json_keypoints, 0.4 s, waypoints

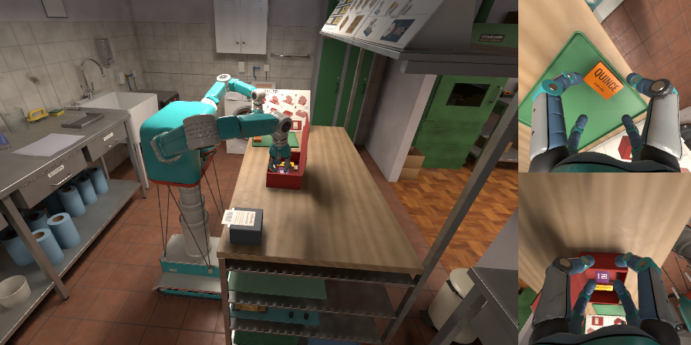R 493 -216 176, 8 25 -97, -71 70 12, 43, tips 0 -28 124, 28 0 123, 0 28 123, -28 0 123. L 336 418 88, 0 0 -100, -99 -13 0, 82, tips 0 48 123, 48 0 123, 0 -48 123, -48 0 123. Base. Camera 479 -1111 688, -7 85 -52, 100 10 3
{"right": {"points": [483.9, -245.6, 292.3, 515.3, -237.6, 172.6, 471.1, -193.9, 180.3], "thumb": [0.0, -28.3, 123.6], "index": [28.0, 0.0, 123.3], "middle": [0.0, 27.7, 123.5], "ring": [-27.7, 0.0, 123.2]}, "left": {"points": [335.3, 417.8, 208.5, 285.1, 411.3, 88.3, 386.4, 424.2, 88.6], "thumb": [0.0, 47.6, 122.9], "index": [48.0, 0.0, 123.0], "middle": [0.0, -47.9, 123.0], "ring": [-48.1, 0.0, 122.9]}, "base": [0.0, 0.0, 0.000]}

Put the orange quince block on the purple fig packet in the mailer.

{"right": {"points": [484.1, -245.8, 292.4, 515.7, -238.0, 172.6, 471.1, -193.8, 180.4], "thumb": [0.0, -28.0, 123.5], "index": [28.6, 0.0, 123.4], "middle": [0.0, 27.7, 123.6], "ring": [-27.7, 0.0, 123.6]}, "left": {"points": [336.0, 415.2, 144.8, 285.8, 409.1, 24.7, 386.8, 421.2, 25.0], "thumb": [0.0, 47.4, 122.9], "index": [47.8, 0.0, 123.0], "middle": [0.0, -47.7, 123.0], "ring": [-47.9, 0.0, 122.9]}}
